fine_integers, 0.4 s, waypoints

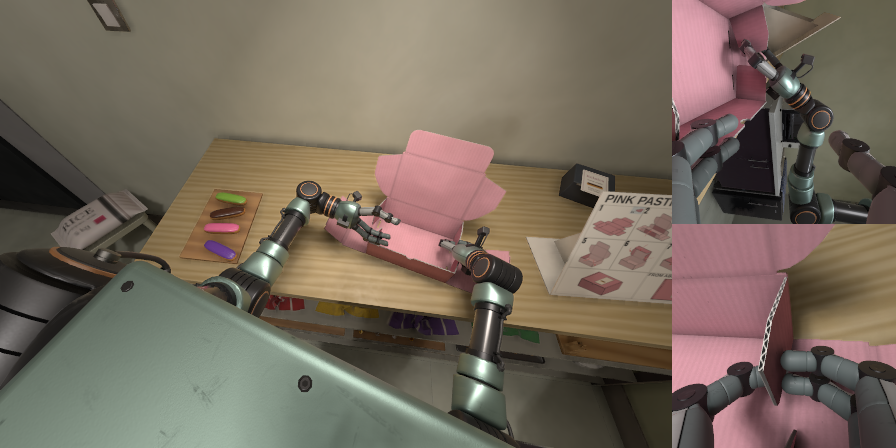R 610 -142 32, 69 21 -69, 18 -98 -12, 0, tips 0 -11 130, 12 6 127, -12 5 130. L 502 52 137, 2 -99 -11, -3 -11 99, 80, tips 0 49 146, 12 -48 147, -12 -48 147. Base. Camera 108 28 697, 52 23 -82, 41 -91 0
61025,-14204,3218,-27231,-1735,-11425,0,0,-1112,12980,1151,583,12690,-1151,510,13032,50215,5224,13676,16808,-82,356,8034,0,4909,14551,1152,-4824,14669,-1152,-4846,14737,0,0,0

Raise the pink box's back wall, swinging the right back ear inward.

60782,-14048,793,-26455,-1936,-13335,0,0,215,12151,1152,-328,12562,-1152,-415,12419,49959,5491,11868,16600,28,53,9973,0,4916,14553,1151,-5648,14549,-1151,-8486,13483,17,1,2
